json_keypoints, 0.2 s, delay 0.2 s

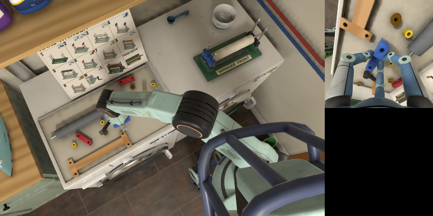R 449 353 67, 0 0 -100, 100 -4 0, 15, tips 0 -21 146, 8 9 142, -8 10 142. Base. Camera 127 325 1125, 25 -15 -96, -51 -86 0
{"arm": {"points": [448.7, 352.9, 186.5, 431.4, 354.1, 66.5, 466.1, 352.8, 66.5], "thumb": [0.0, -21.2, 145.8], "index": [7.8, 9.4, 142.3], "middle": [-8.2, 9.6, 142.2]}, "base": [0.0, 0.0, 0.000]}

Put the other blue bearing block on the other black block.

{"arm": {"points": [455.5, 267.9, 231.9, 445.0, 265.4, 112.0, 464.8, 268.5, 111.8], "thumb": [0.0, -6.0, 138.3], "index": [-0.2, -0.9, 136.4], "middle": [0.1, -0.8, 136.3]}, "base": [-0.1, 0.2, 0.000]}
